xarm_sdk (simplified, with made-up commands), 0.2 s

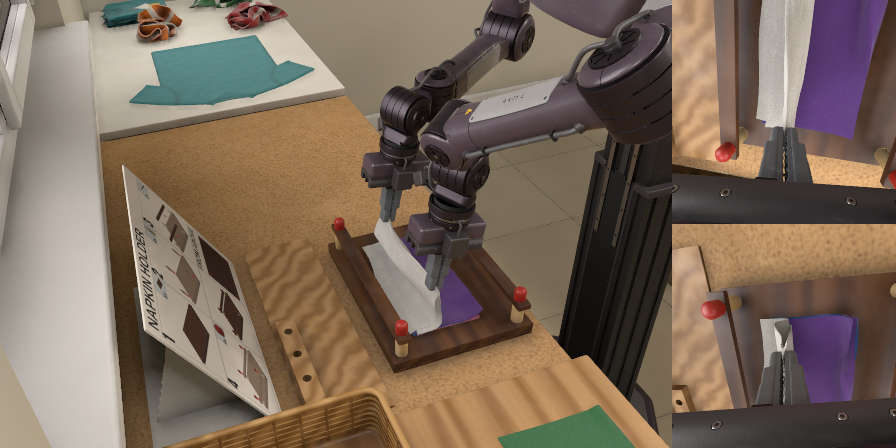R 391 -62 114, 15 0 -99, -99 -2 -15, 2. L 389 141 113, 16 0 -99, -99 -2 -16, 2. Base. Camera 746 878 814, -21 -79 -58, -95 30 -5
right.set_servo_cartesian([391.5, -61.8, 113.9, -171.3, -0.4, -89.1])
right.set_gripper_position(15)
left.set_servo_cartesian([389.2, 141.3, 113.3, -171.1, -0.4, -88.9])
left.set_gripper_position(14)
base.move(0.0, 0.0, 0.0)

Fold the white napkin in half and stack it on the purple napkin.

right.set_servo_cartesian([371.9, -62.1, 99.2, -168.2, -0.3, -89.1])
right.set_gripper_position(0)
left.set_servo_cartesian([368.4, 140.5, 98.5, -168.1, -0.8, -88.9])
left.set_gripper_position(0)
base.move(0.1, -0.2, 0.0)
